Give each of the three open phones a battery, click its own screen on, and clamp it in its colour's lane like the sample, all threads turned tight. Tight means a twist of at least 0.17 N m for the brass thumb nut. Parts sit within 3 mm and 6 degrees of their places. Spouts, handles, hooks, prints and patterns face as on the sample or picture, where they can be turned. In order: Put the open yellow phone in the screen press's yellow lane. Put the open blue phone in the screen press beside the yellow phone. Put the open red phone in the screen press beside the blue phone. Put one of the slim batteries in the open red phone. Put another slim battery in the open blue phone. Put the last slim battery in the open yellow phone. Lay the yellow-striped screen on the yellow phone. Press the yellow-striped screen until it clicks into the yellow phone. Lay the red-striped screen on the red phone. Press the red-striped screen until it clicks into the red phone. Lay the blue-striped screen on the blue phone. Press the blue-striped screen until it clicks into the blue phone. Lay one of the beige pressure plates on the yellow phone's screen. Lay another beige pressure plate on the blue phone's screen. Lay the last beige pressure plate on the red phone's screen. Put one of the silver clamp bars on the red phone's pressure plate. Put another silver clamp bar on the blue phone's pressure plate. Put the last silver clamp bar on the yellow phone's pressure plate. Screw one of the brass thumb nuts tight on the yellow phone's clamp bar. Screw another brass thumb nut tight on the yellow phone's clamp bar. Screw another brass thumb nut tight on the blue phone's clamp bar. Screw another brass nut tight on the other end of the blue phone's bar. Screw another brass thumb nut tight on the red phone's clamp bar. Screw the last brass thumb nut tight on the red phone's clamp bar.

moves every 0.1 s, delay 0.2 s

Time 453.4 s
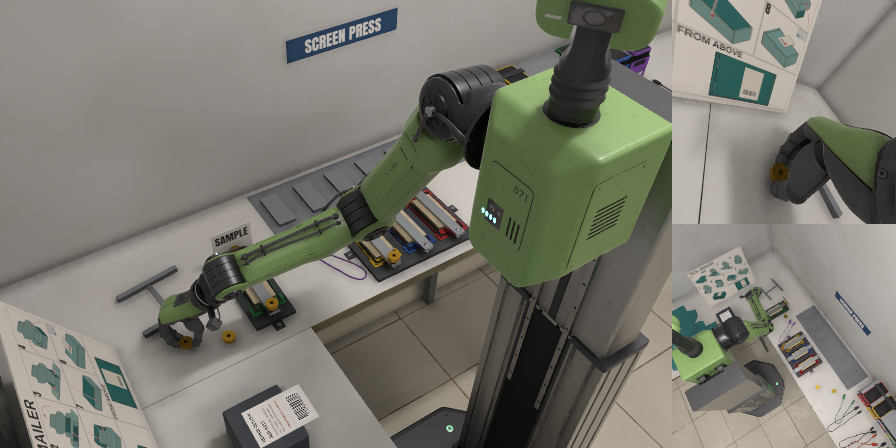C545 R421782447500600500401500516021t515526624i524563626m506561625r490540566e512720473

Ri499495499m500497499r500500497
Rt501509498r500500497
Rr500500497
Rr500500497
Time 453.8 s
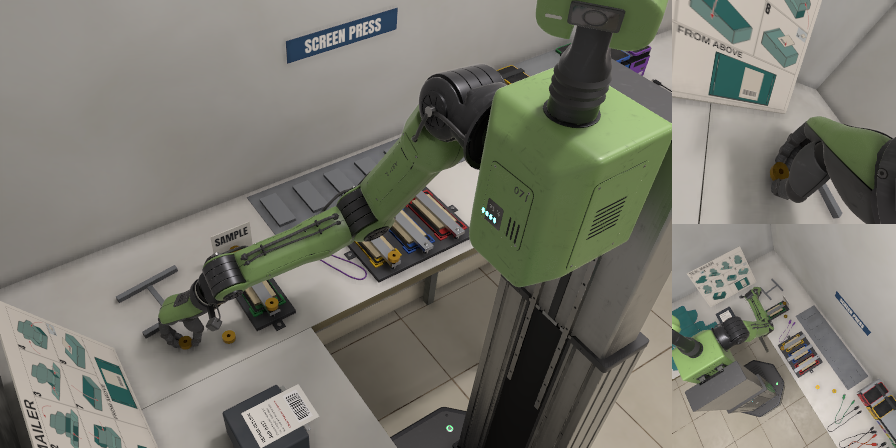C545 R421782447500600500401500516020t515527625i524563626m506561625r490540562e512720473

R500499500
R500497500e500497500
R500495500i499494498r500501498e500495500
hold
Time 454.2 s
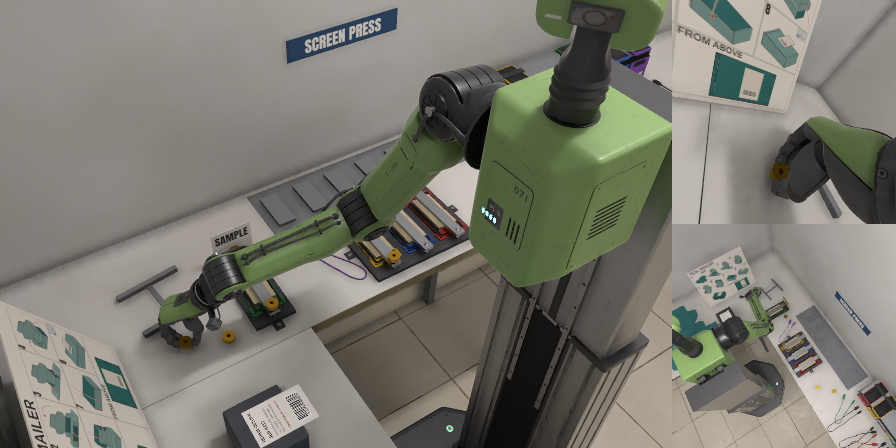C545 R421782447500600500401500516020t515528624i524563626m507561625r490540559e512720474

hold
R500499500t502508498r500502499
R500494500
R502489501501501501500
